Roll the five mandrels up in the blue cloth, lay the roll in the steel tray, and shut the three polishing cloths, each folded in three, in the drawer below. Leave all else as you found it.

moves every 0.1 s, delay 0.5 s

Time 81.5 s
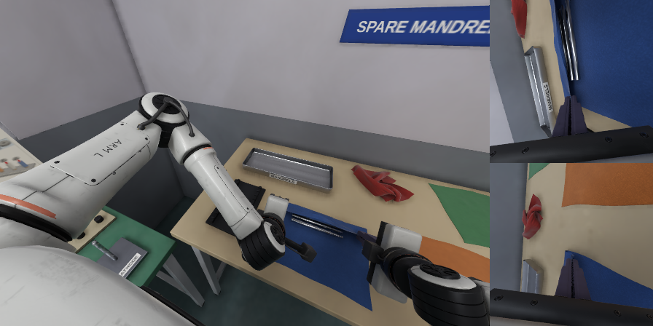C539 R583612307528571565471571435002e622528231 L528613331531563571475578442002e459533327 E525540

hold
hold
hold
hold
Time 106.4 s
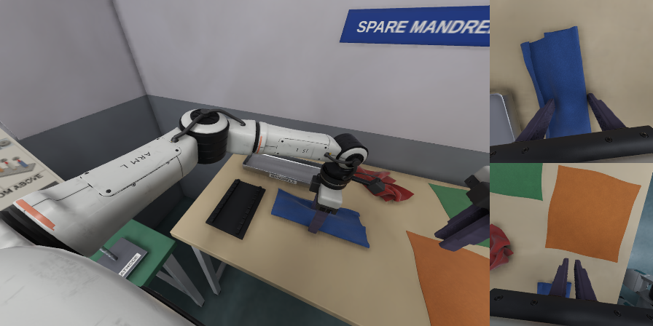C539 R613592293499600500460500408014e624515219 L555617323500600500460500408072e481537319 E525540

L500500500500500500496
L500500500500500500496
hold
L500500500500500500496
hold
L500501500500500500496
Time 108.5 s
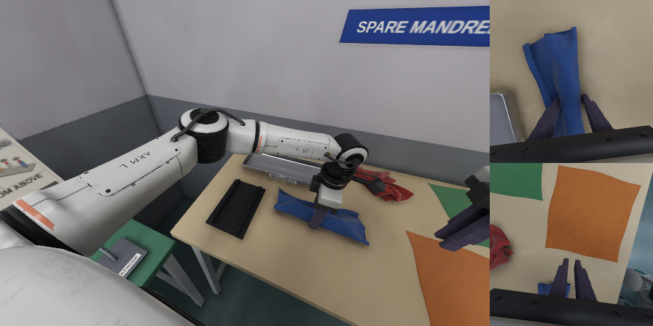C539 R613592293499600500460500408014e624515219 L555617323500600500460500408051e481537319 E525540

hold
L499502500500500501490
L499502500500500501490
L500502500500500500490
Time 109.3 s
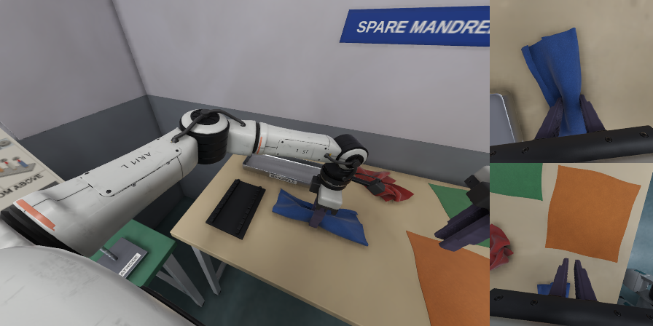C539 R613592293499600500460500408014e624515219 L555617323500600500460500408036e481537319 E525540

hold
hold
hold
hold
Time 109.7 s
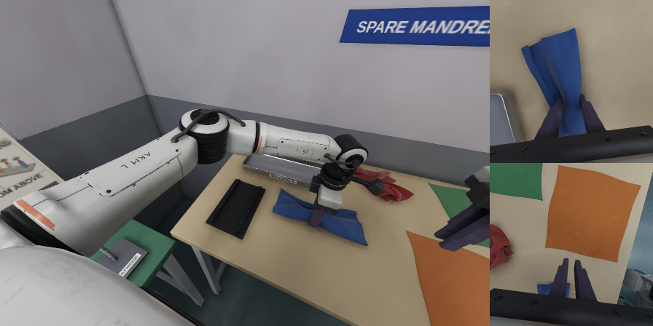C539 R613592293499600500460500408014e624515219 L555617323500600500460500408037e481537319 E525540

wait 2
L500500500
L500499500
L500498500
L500497500
L500497500
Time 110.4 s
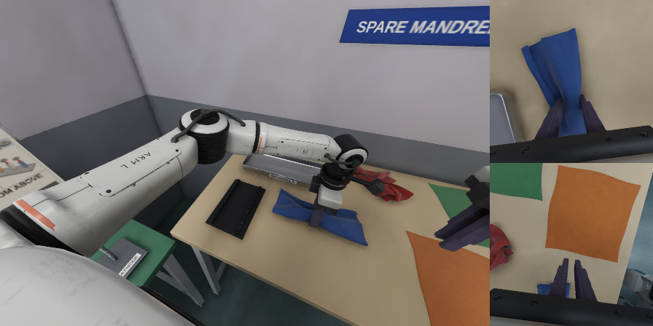C539 R613592293499600500460500408014e624515219 L555617323500600500460500408037e481537319 E525540

L500499500500500500490
L500498501500500500490
L500495501500500500490
L500494500500500500490
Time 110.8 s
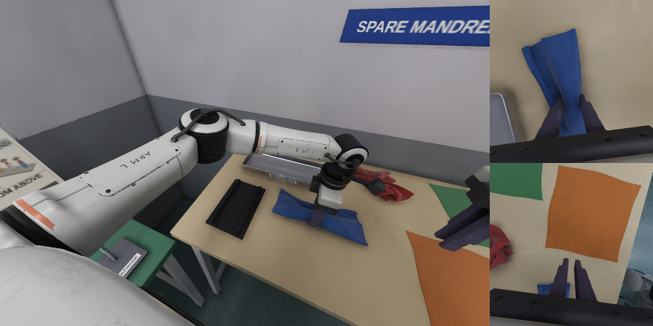C539 R613592293499600500460500408014e624515219 L555616323501600500460500408036e481536319 E525540

L500494499500500500490
L500494500500500500490
L500494500500500500490
L501495500
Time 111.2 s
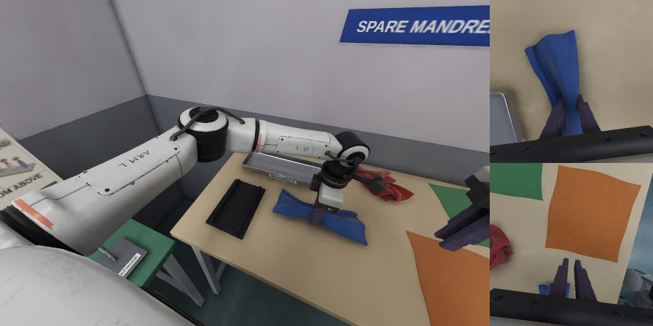C539 R613592293499600500460500408014e624515219 L555614323500600500460500408025e481536319 E525540

L500498500500500500492
L500499500500500500492
L500500500500500500492
hold
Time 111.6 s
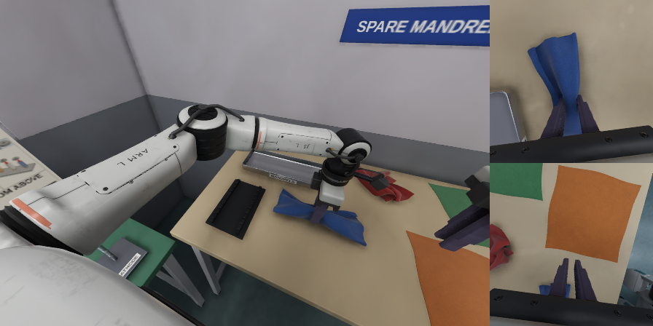C539 R613592293499600500460500408014e624515219 L555612322500600500460500408015e480535319 E525540

L500500500500500500493
L500500500500500500493
L500500500500500500493
hold
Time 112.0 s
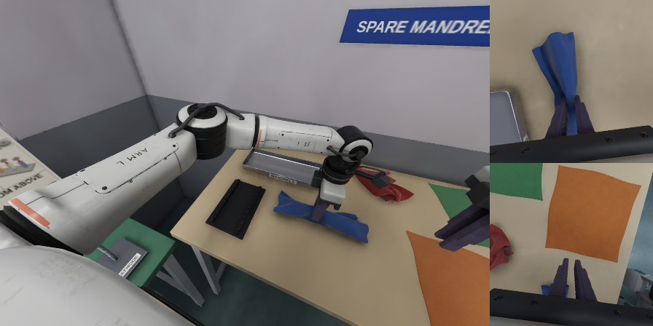C539 R613592293499600500460500408014e624515219 L555612323500600500460500408014e480535319 E525540

hold
hold
hold
hold
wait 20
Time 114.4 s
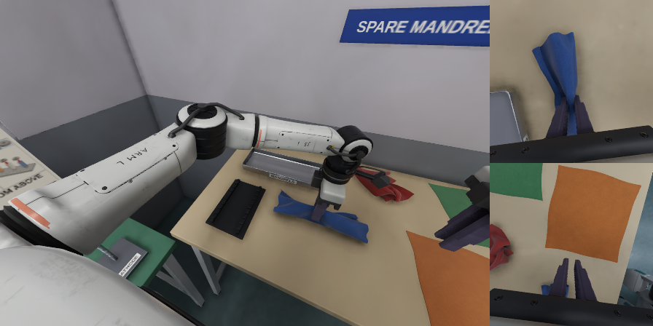C539 R613592293499600500460500408014e624515219 L555612323500600500460500408014e480535319 E525540

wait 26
L500498500
L500496500
L500494500
L500492500
L500492499
L500492500
L500491500
L500491500
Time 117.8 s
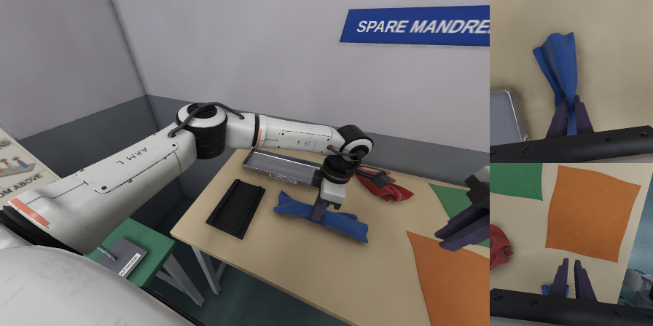C540 R613592293499600500460500408014e624515219 L555611323500600500460500408014e480534319 E525540

L501492500
hold
hold
hold
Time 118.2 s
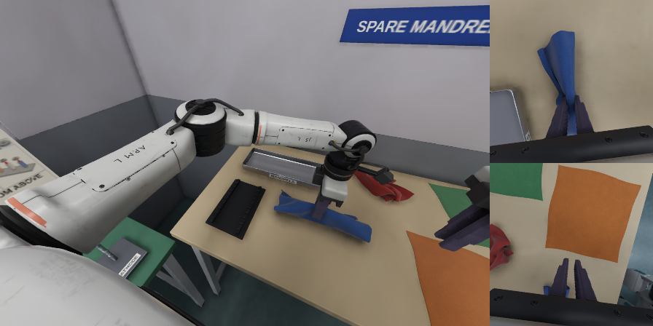C540 R613592293499600500460500408014e624515219 L555608322500600500460500408014e480533319 E525540

hold
hold
hold
hold
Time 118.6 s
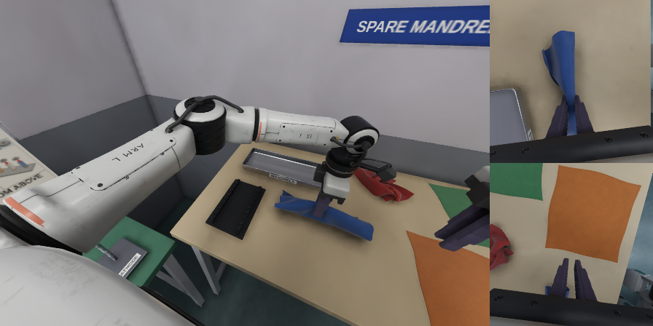C540 R613592293499600500460500408014e624515219 L555607323500600500460500408014e480532319 E525540

hold
hold
hold
hold
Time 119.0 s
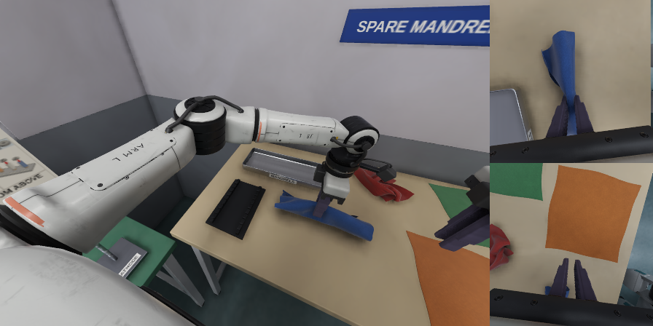C540 R613592293499600500460500408014e624515219 L555607323500600500460500408014e480532319 E525540

L499494501
L498489502
L497487503
L496488503
L492487508
L488486514
L485486516
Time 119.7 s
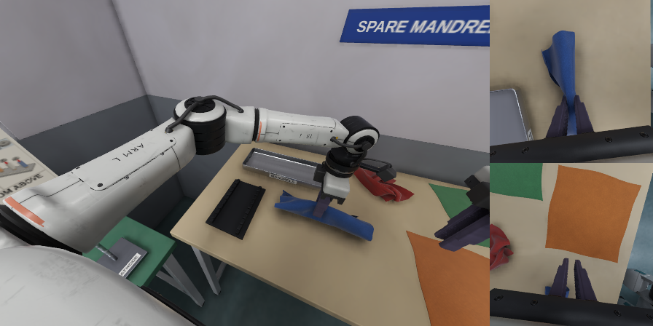C540 R613592293499600500460500408014e624515219 L555605323500600500460500408014e480531319 E525540

L485487515
L485490515
L484494516
L483497516
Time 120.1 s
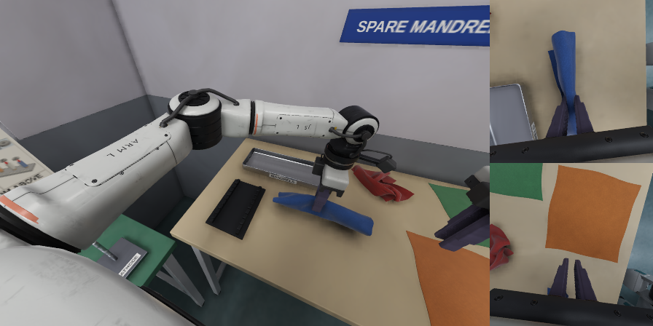C539 R613592293499600500460500408014e624515219 L552600326500600500460500408014e476528321 E525540

L483497516
L483497516
L483496516
L484496516
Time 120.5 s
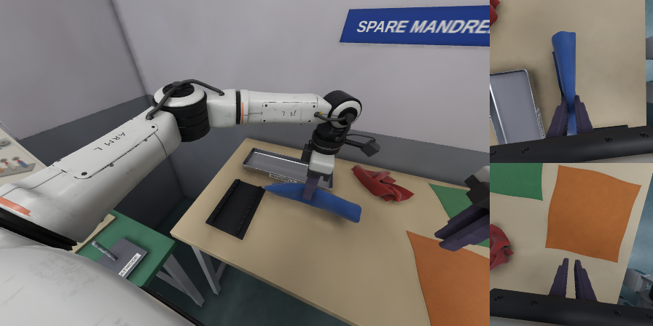C539 R613592293499600500460500408014e624515219 L546596333500600500460500408014e470527323 E525540

L484497516
L483497516
L484497515
L491497509
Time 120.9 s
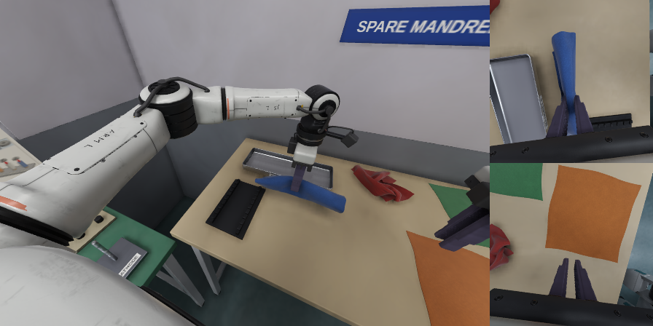C540 R613592293499600500460500408014e624515219 L537596341500600500460500408014e463527325 E525540

hold
hold
L500498499
hold
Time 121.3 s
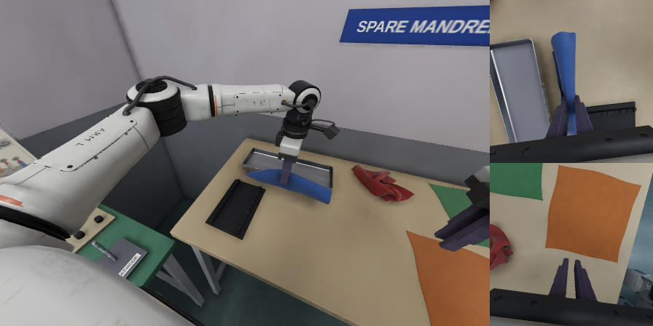C540 R613592293499600500460500408014e624515219 L530595348500600499460500408014e458527327 E525540

hold
hold
hold
hold
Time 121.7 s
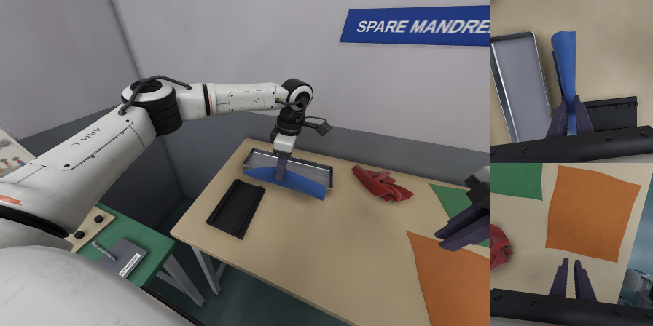C539 R613592293499600500460500408014e624515219 L529595349500600500460500408014e457527327 E525540

hold
hold
hold
hold
